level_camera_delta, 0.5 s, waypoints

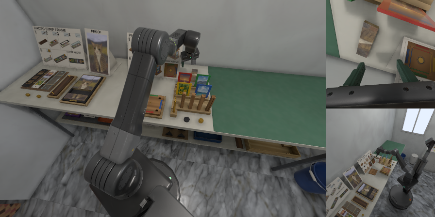R 180 507 777, 10 91 39, -96 18 -19, 71. Camera 646, 0 81 59, 100 0 0

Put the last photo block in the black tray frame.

R569532516507551521500
